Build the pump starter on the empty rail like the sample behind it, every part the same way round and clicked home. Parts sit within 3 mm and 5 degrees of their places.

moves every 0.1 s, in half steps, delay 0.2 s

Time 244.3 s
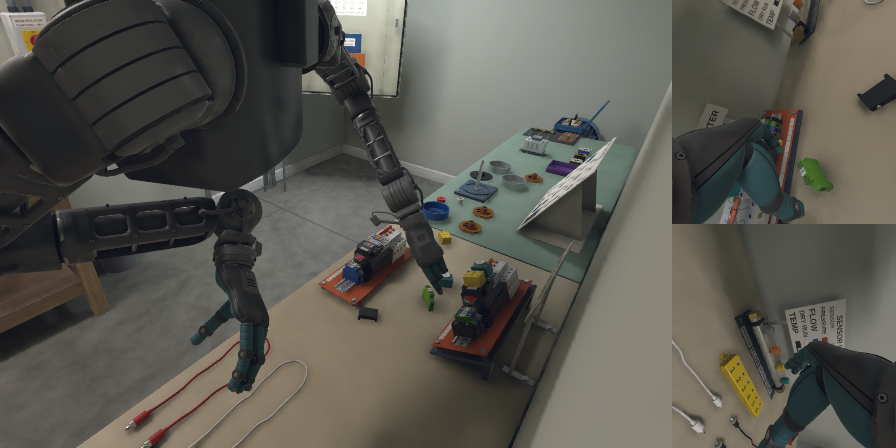C531 R461618347453572448577505436096t515488623i521606624m504606625r487607622e392561337 L562651437541591506484501599049t515497624i515409625m506457574r490460566e510552523

hold
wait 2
L498506499
L498512499
L496522499
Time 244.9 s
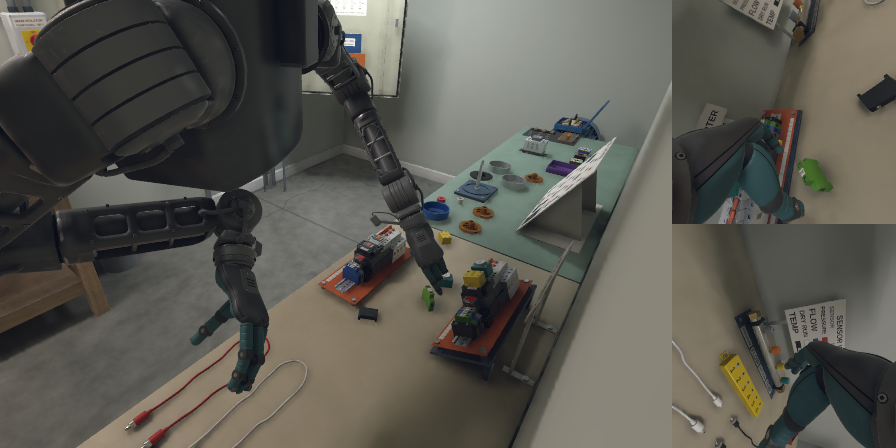C531 R461618347453572448577505436096t515488623i521606624m504606625r487607622e392561337 L562652437540591506483501599049t515497624i515409625m506457574r490460566e510553523

L497532497499500502500
L497540497
L499540498
L498536499
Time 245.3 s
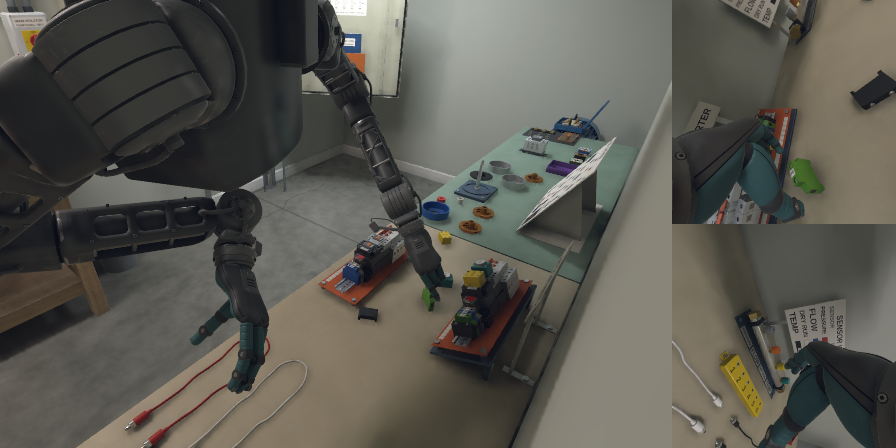C531 R461618347453572448577505436096t515488623i521606624m504606625r487607622e392561337 L561658436540592506483501599049t515497624i515409625m506457574r490460566e510557521

L500528500502500501500
L500518500
L500510500
hold
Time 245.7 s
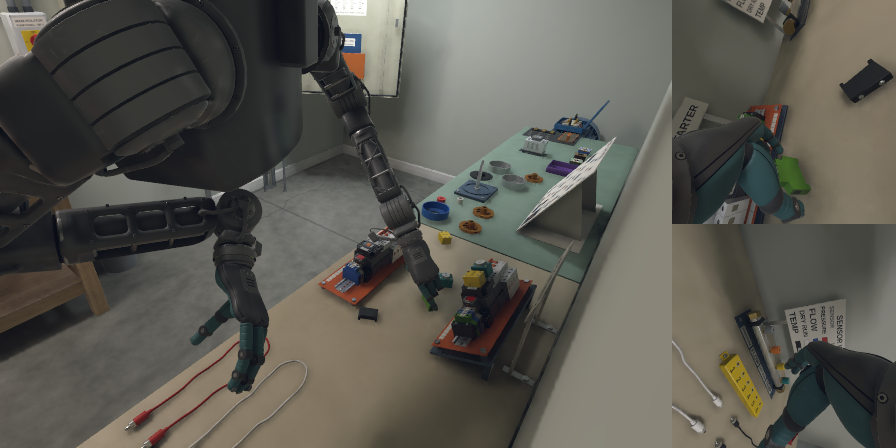C531 R461618347453572448577505436096t515488623i521606624m504606625r487607622e392561337 L561664436540592507484500599049t515497624i515409625m506457574r490460566e509561519

hold
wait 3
Lt500494500i500505500
hold
Lt500494500i500505500
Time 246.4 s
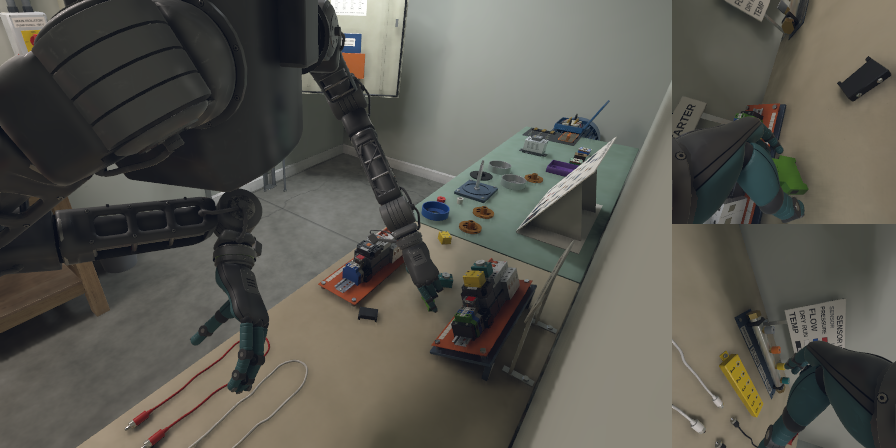C531 R461618347453572448577505436096t515488623i521606624m504606625r487607622e392561337 L561665436539592507484500599047t515496624i515410625m506457574r490460566e509561519

Lt500495500i500505500
Lt500495500i500505500
Lt500496500i500505500
Lt500496500i500505500
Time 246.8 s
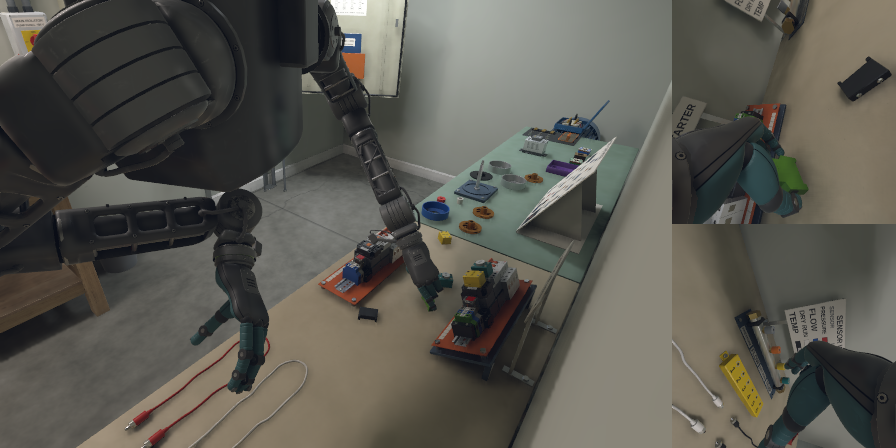C531 R461618347453572448577505436096t515488623i521606624m504606625r487607622e392561337 L561665436539592507484500599036t515488624i515418625m506457574r490460566e509561519

Lt500497500i500505500
Lt500497500i500505500
Lt501496500i501505500
Lt502485498i502514498m500500497r500500498
Lt502475496i503523495r500500497
L500498500t502474495i503525494m500500497
L500494500t502473494i503527493m500500497r500500497
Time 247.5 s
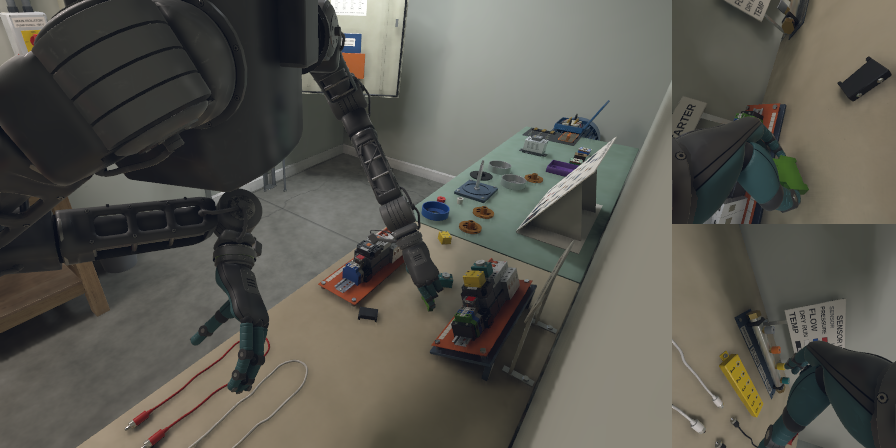C531 R461618347453572448577505436096t515488623i521606624m504606625r487607622e392561337 L561665436539592507484500599029t515484624i516423625m507457572r490460564e509561519

L500484500i502527493m500500497r500500497
L498470501500498500500m500500497
L491454504498492499500m500500497r500500497
L478442506499484498500
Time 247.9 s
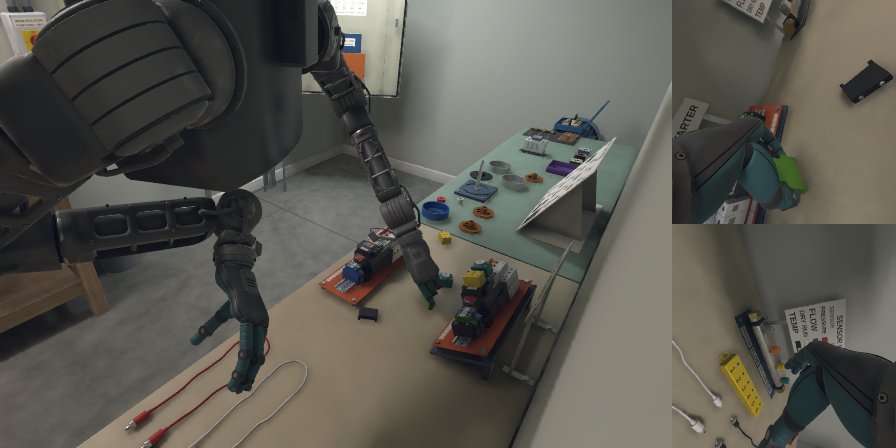C531 R461618347453572448577505436096t515488623i521606624m504606625r487607622e392561337 L560660436539592507482500598029t515484624i515423625m507457568r490460561e509559520

L458440509500476500500m500500497r500499497
L439442512500470500500e451470526
L423452516501470498500
L412462517501470498500m500499498r500499499
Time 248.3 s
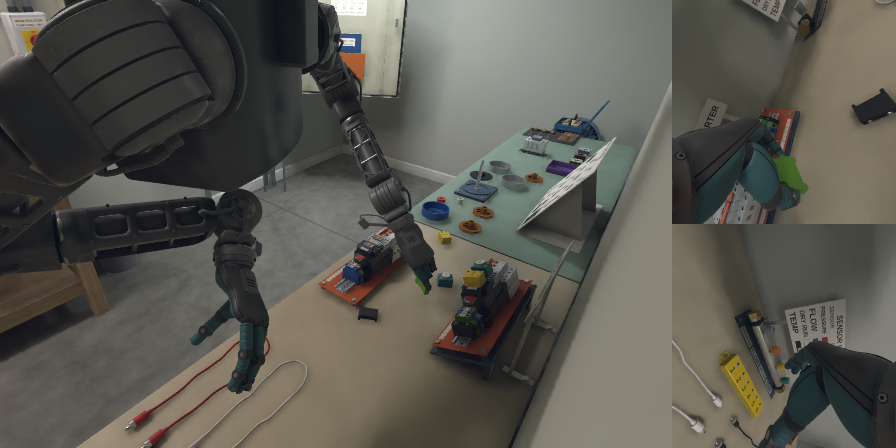C531 R461618347453572448577505436096t515488623i521606624m504606625r487607622e392561337 L552649438538592513467500595029t515484624i515423625m507457565r490459558e501553525

L406472517500470500500
L402480516500472500500
L402492516500472500500m500499499r500499499
L404502517500470500500
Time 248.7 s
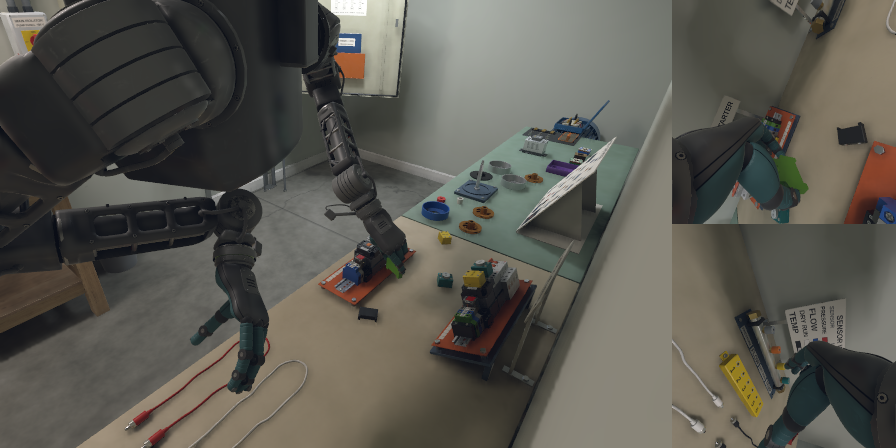C531 R461618347453572449577505436096t515488623i521606624m504606625r487607622e392561337 L533642442535591521448500585029t515484624i515423625m507456563r490458557e489548529

L413514515500470500500
L423528514502470501500e431522479
L441540511502472501500e439528475
L462546508500476500500
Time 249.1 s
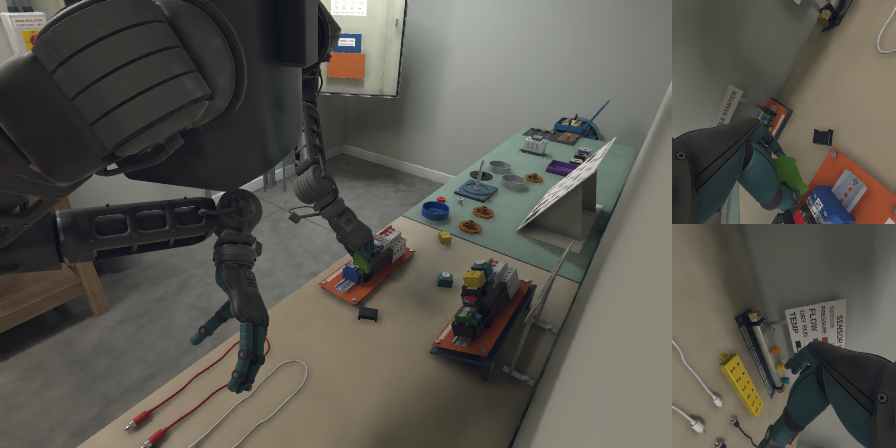C531 R461618347453572448577505436096t515488623i521606624m504606625r487607622e392561337 L515644446529591528430500572030t515484624i515423625m507455563r490457556e474550527

L481544509500484500500
L496536507
L503524505
L503516503
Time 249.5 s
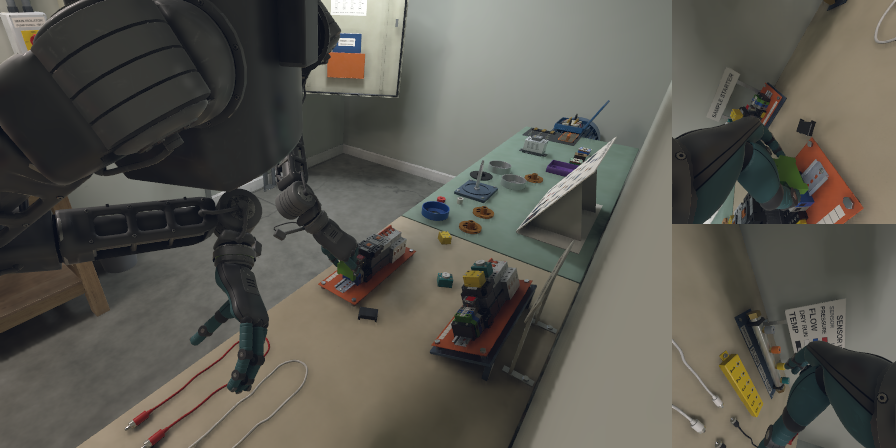C531 R461618347453572448577505436096t515488623i521606624m504606625r487607622e392561337 L509654448526591532422500563030t515484624i515423625m507455562r490457556e466555522

L501508502
hold
hold
hold
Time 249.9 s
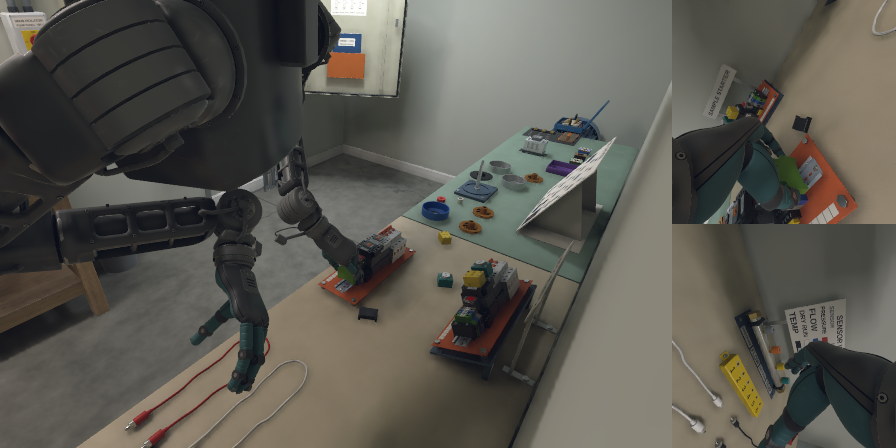C531 R461618347453572448577505436096t515488623i521606624m504606625r487607622e392561337 L510655449526591532422500563030t515484624i515423625m507455562r490457556e466556521

L500500500
Lt501473494
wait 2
L508506502506498508500
L513510504512498516500
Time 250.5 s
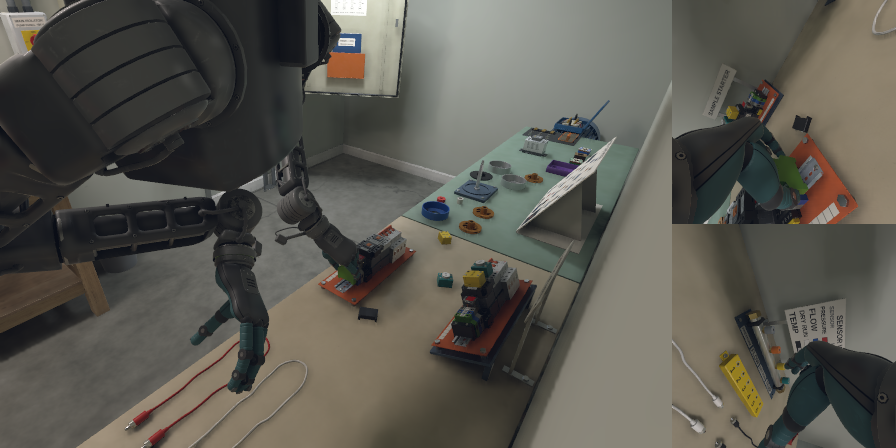C531 R461618347453572448577505436096t515488623i521606624m504606625r487607622e392561337 L510655449525591532422499563030t515484624i515423625m507455562r490457556e466556521

L516512502512500516500
L510512503509500511500
L504510501507500506500
L502508501
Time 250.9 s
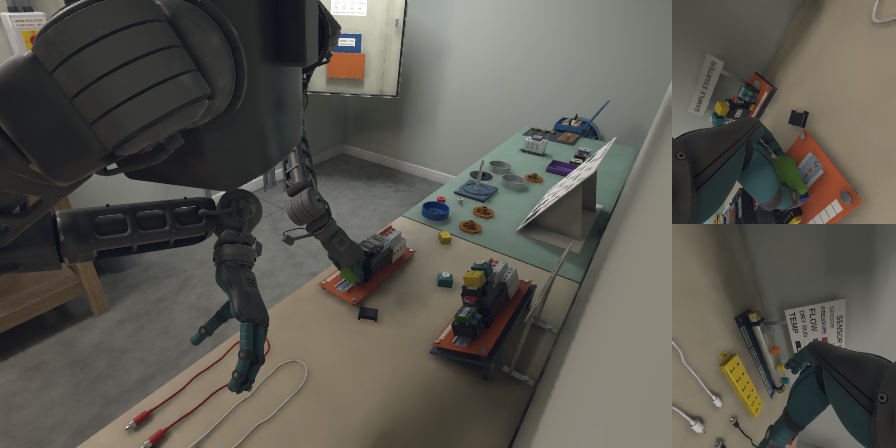C531 R461618347453572448577505436096t515488623i521606624m504606625r487607622e392561337 L512658450516590539423487562030t514484624i515423625m507455562r490457556e469559520

L501506502
L498502506
L498500506498500499500
L498500508497500497500
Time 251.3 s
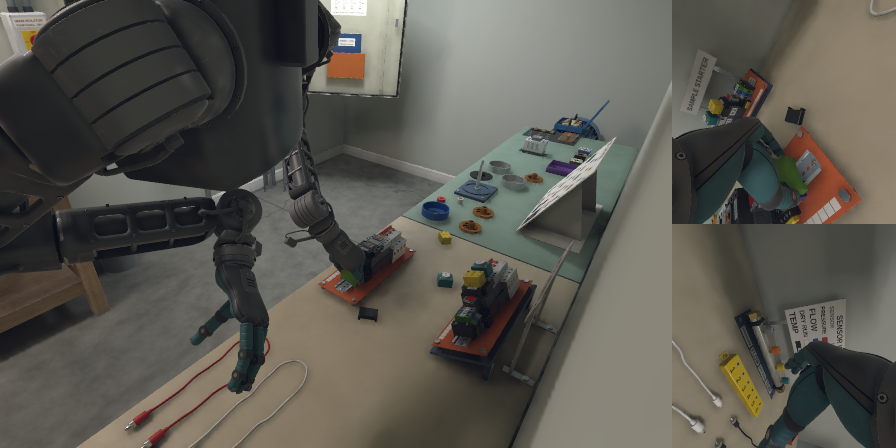C531 R461618347453572448577505436096t515488623i521606624m504606625r487607622e392561337 L512659450516590540423486562030t515484624i515423625m507455562r490457556e469560520

L498502508496500493500
L496504507493500490500
L498506506491500489500
L498508506491500489500
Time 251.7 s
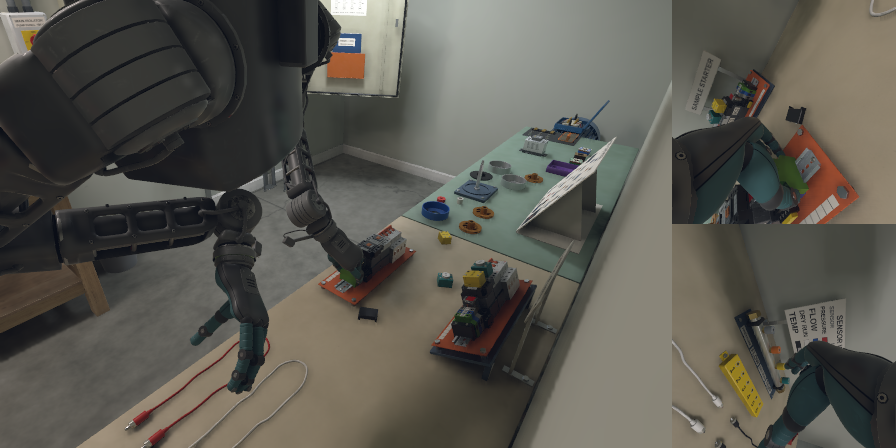C531 R461618347453572448577505436096t515488623i521606624m504606625r487607622e392561337 L511659451520591536422493562030t515484624i515423625m507455562r490457556e468558520

hold
L501506502
hold
hold
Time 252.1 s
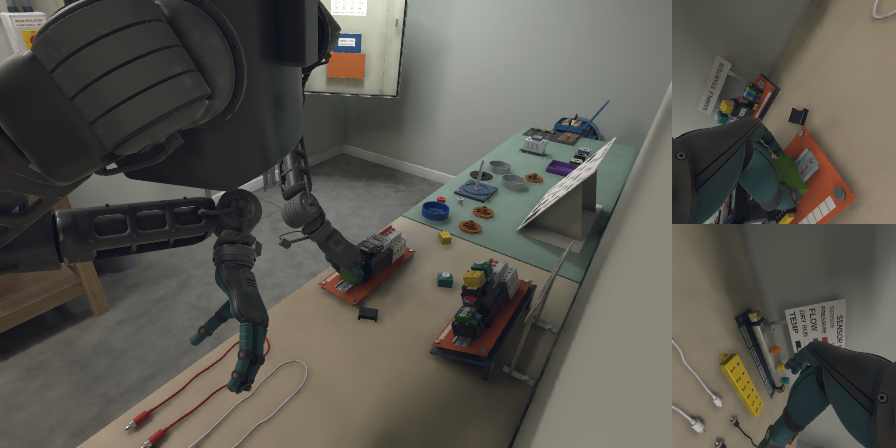C531 R461618347453572448577505436096t515488623i521606624m504606625r487607622e392561337 L511660451524591533422498562030t514484624i514423625m507455562r490457556e466558520

L501512502t503461488i506538487m500500501
L501520504t504454482i507545481
L502526507t505453482i508546481
L502530507t507453482i508545481
Lm500500499
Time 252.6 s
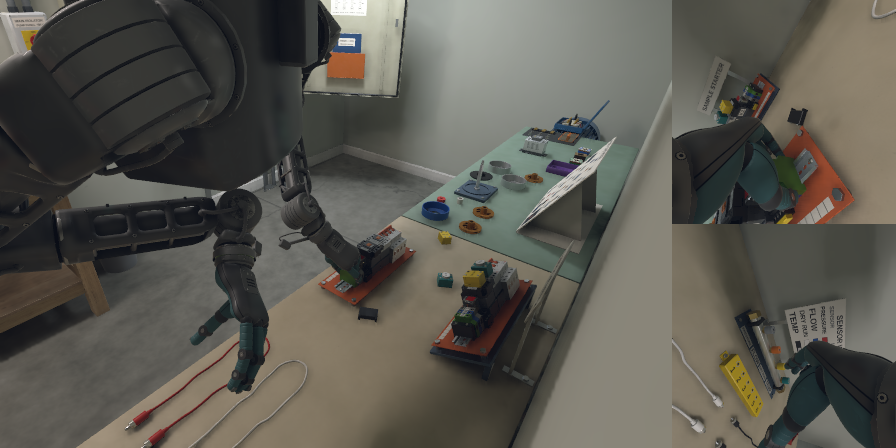C531 R461618347453572448577505436096t515488623i521606624m504606625r487607622e392561337 L511661451524591533422498562029t512483624i514423625m507455563r490457556e466558520

hold
L502526507
hold
L502524507
L503516505
L503508505
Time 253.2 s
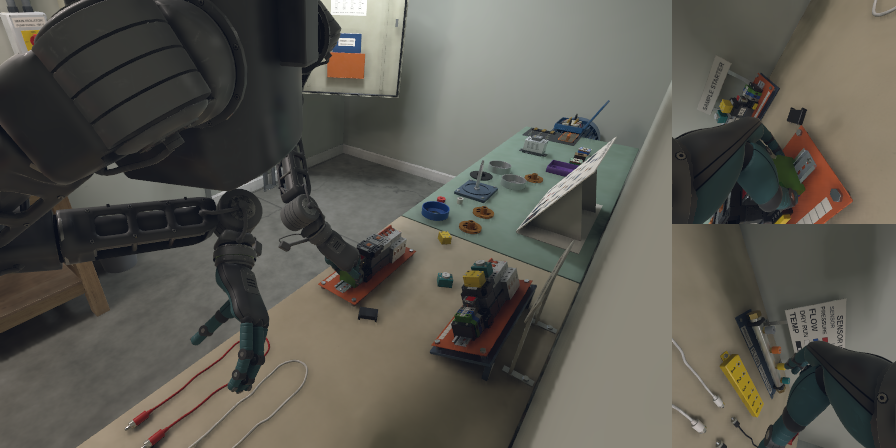C531 R461618347453572449577505436096t515488623i521606624m504606625r487607622e392561337 L511661451525591533421499562029t512484624i514424624m507454562r490457556e465559519

L501500502
L502494501500502500500
L502494501
hold
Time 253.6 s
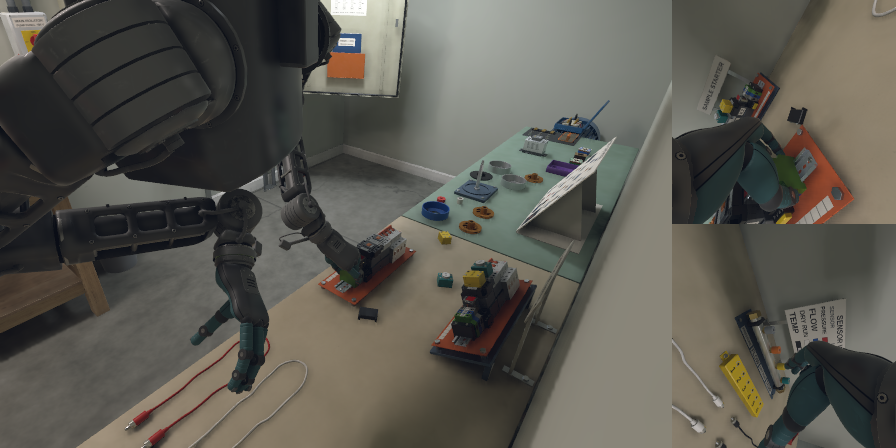C531 R461618347453572448577505436096t515488623i521606624m504606625r487607622e392561337 L511660451524591533422498562029t514483624i516423624m507455562r490457556e466558520

hold
Lt503464489i504536489
L502498499t501487498i501513498
Lt500501500i499499500
Lt499503500i498496500
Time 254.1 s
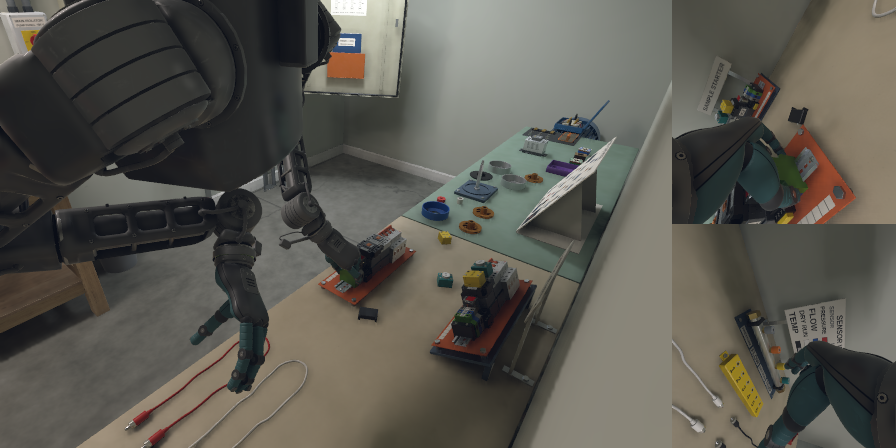C531 R461618347453572448577505436096t515488623i521606624m504606625r487607622e392561337 L511660451525591533422499562030t516484624i518423625m507455562r490457556e466558520

L500498500t499504500i499495500
L500494500t499512499i499486500m500501505r500502504
L498482499i499492500m500502507r500503506
L496468499t500505500i500497500m500501508r500503507
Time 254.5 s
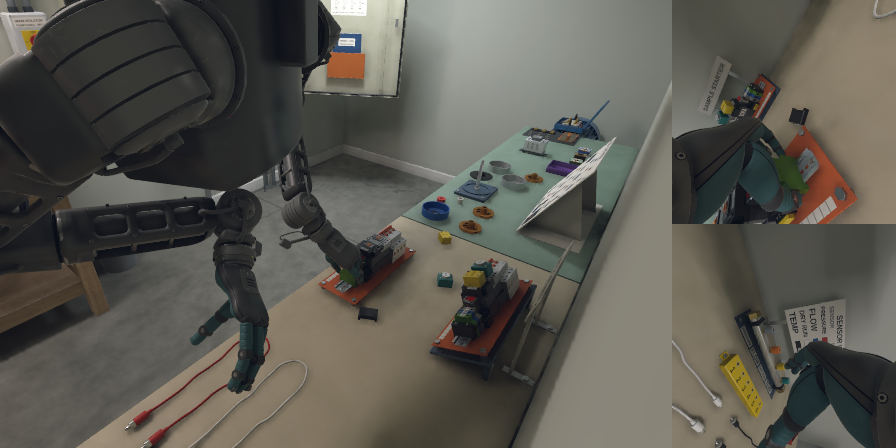C531 R461618347453572448577505436096t515488623i521606624m504606625r487607622e392561337 L511659451525591533422499563040t515490624i516416625m507455563r490458557e466557521

L497458495495498505500t500499500i500502500m500500506r500501506
L502456492490494507500m500500505
L508464488479488515500t500498500e531474521
L514478479469482521500r500499501
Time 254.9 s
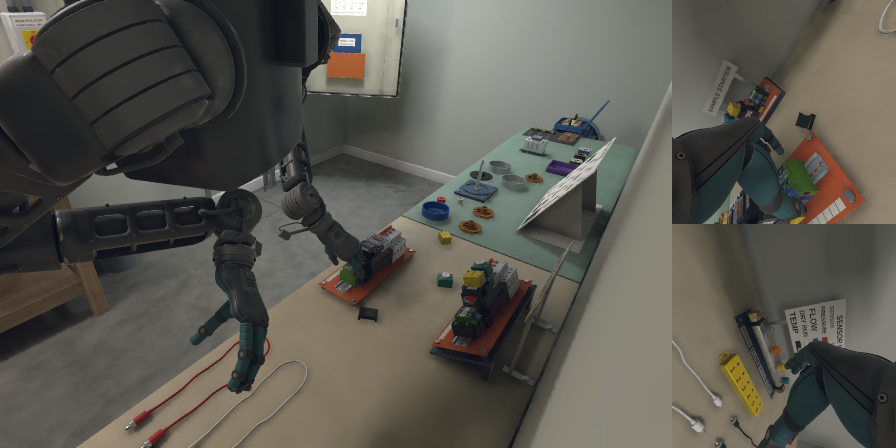C531 R461618347453572448577505436096t515488623i521606624m504606625r487607622e392561337 L511652450521593530421499561045t515495624i515413625m507456572r490460565e468553524

L525496470460478524500
L530512461453474526500
L533522455449472527500
L537528450447472525500
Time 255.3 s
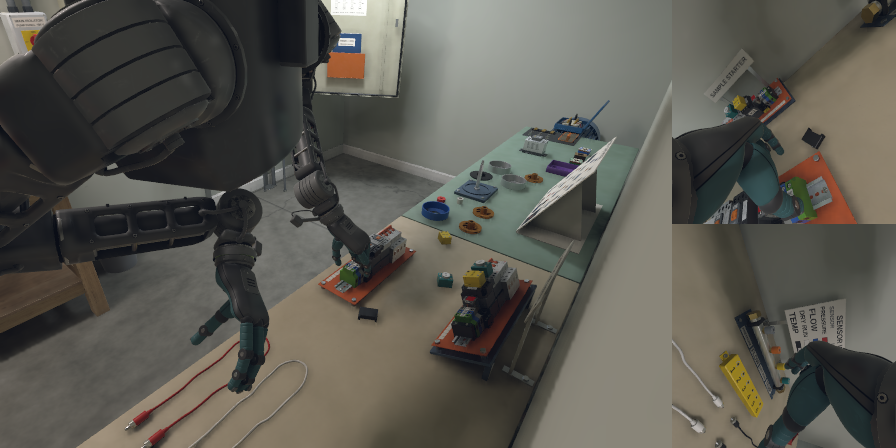C531 R461618347453572448577505436096t515488623i521606624m504606625r487607622e392561337 L515651442499600501411499546044t515494624i515413625m507457574r490460566e474551526

L536530452447472520500
L529532456447474518500
L522530467450476515500
L517524478457478511500
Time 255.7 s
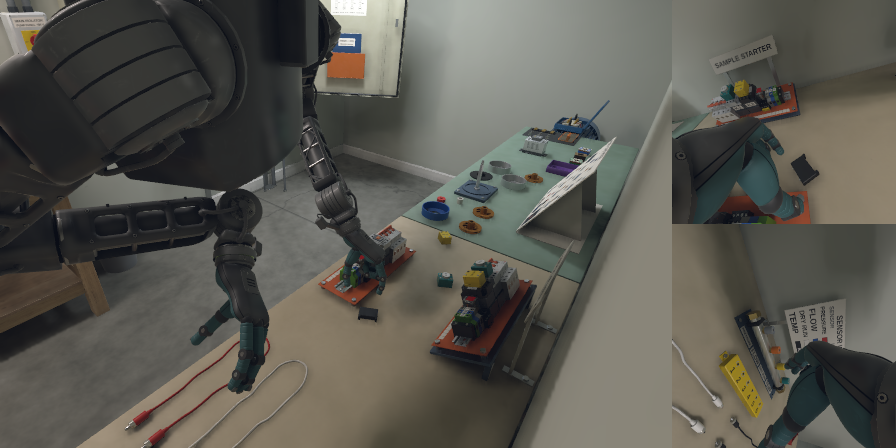C531 R461618347453572448577505436096t515488623i521606624m504606625r487607622e392561337 L521656432489594466404499530044t515494624i515413625m507456574r490460566e472558521

L508518488469484506500
L504512493481490503500
L501506496489496501500
hold
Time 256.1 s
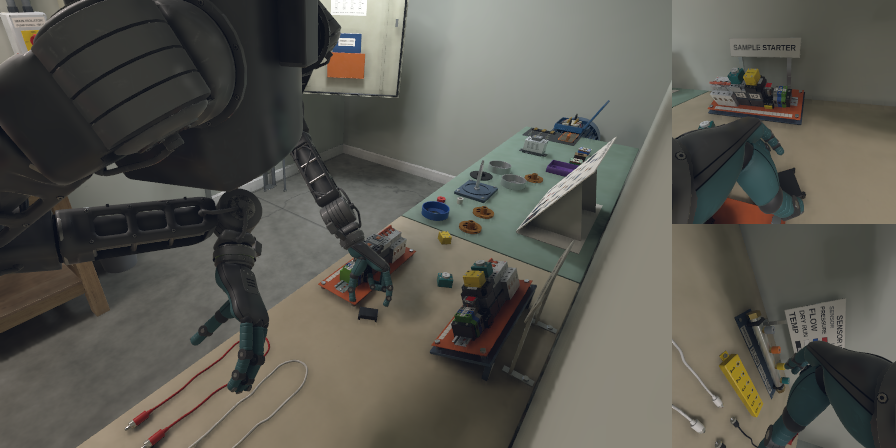C531 R461618347453572448577505436096t515488623i521606624m504606625r487607622e392561337 L524660427489581443401499517044t515494624i515413625m507456574r490460566e463564515

L499500502500500500500
hold
hold
L500506500
L500514500500498500500
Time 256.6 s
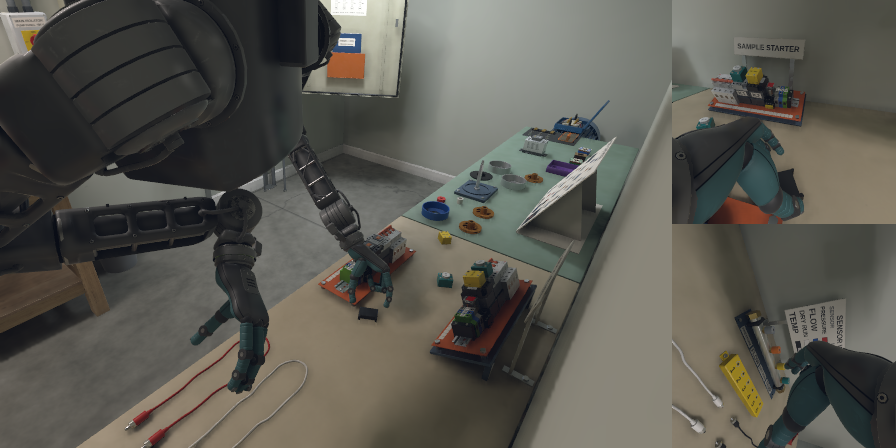C531 R461618347453572448577505436096t515488623i521606624m504606625r487607622e392561337 L524660427489581442401499517044t515494624i515413625m507456574r490460566e463565514

L498522501501498502500
L498528501501498502500
L499530502
L498526499500498500500
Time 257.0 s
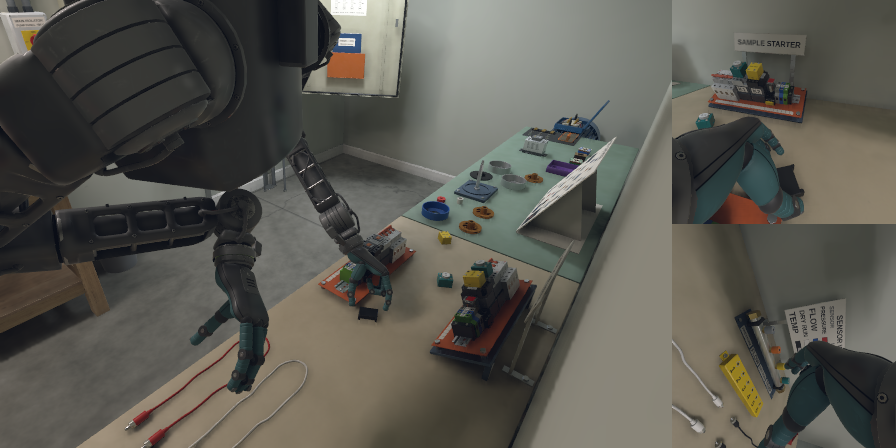C531 R461618347453572448577505436096t515488623i521606624m504606625r487607622e392561337 L523664427489581443401498516044t515494624i515413625m507456574r490460566e462567512

L498516499
L499510502
hold
hold
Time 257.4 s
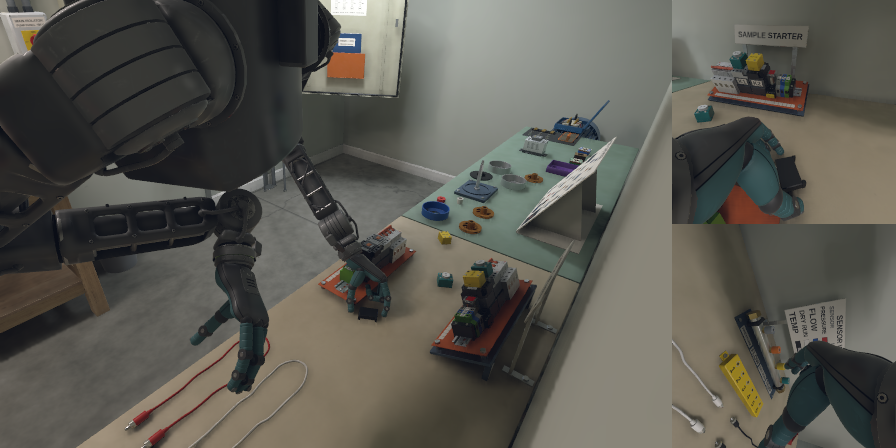C531 R461618347453572448577505436096t515488623i521606624m504606625r487607622e392561337 L523668427490581443401498515045t516494624i515413625m507456574r490460566e461569509

hold
Lt499499500
Li499499500
hold
Lt499498501
Lt498498501
Lt499494500i499505500
Lt499497499i500506500
hold
Lt499496500i500505500
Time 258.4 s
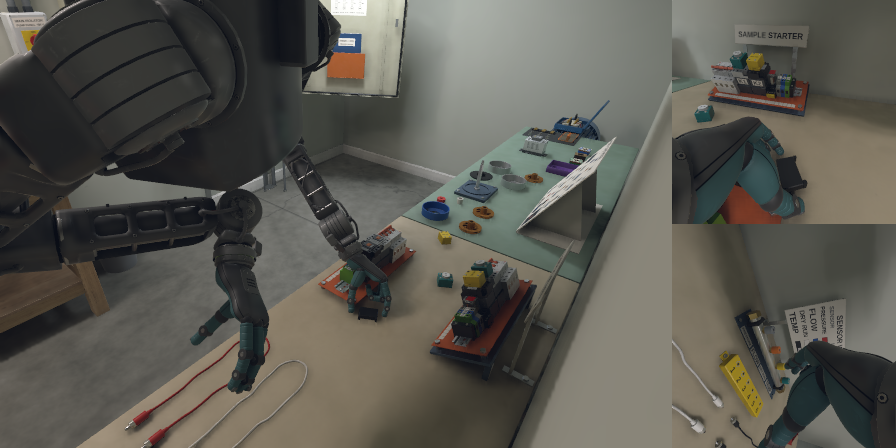C531 R461618347453572448577505436096t515488623i521606624m504606625r487607622e392561337 L523668427490581442401498515042t516492625i515414625m507456574r490460566e461569509

Lt500495500i500505500
Li500505500
Lt499496500i500505500
Lt499496500i500505500
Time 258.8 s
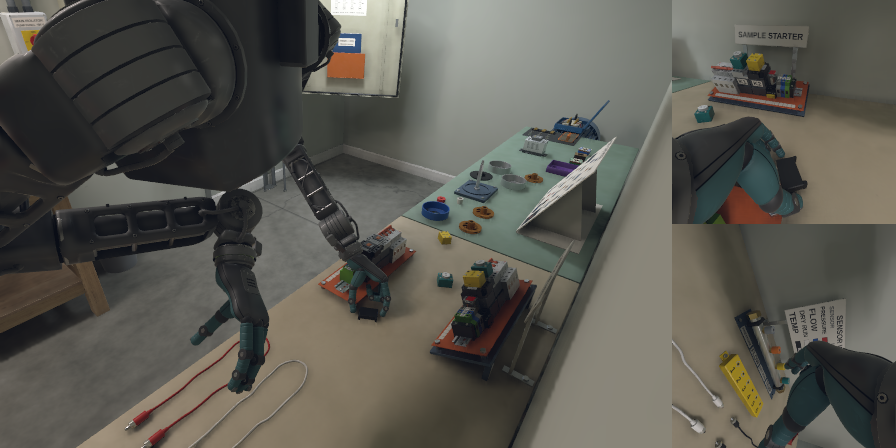C531 R461618347453572448577505436096t515488623i521606624m504606625r487607622e392561337 L523668427490581443401498515035t516488624i515419625m507456574r490460566e461569509

Lt499496500
Lt499496500i499505500
Lt499496500
Lt499496500i499505500
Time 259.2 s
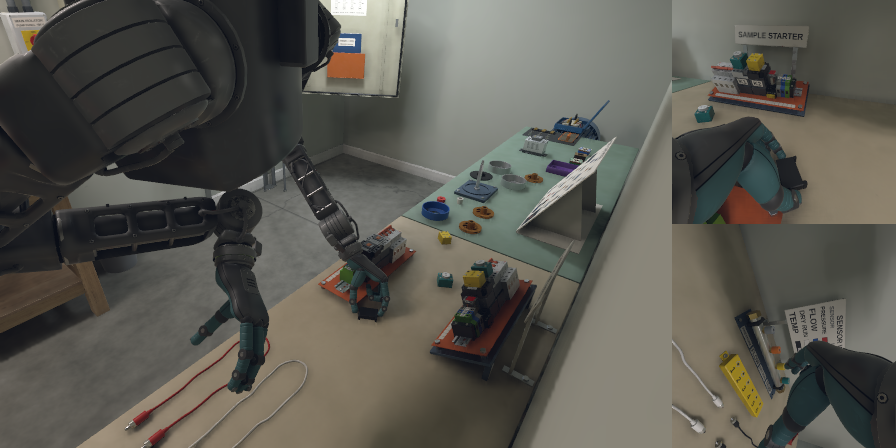C531 R461618347453572448577505436096t515488623i521606624m504606625r487607622e392561337 L523668427490581442401498515030t516485624i516423625m507456574r490460566e461569509

Lt499500500i500501500
Lt500490499i501511498m500500499r500500499
Lt501479496i503521495m500500497r500500497
Lt502471493i504528492
Lm500500497r500500497
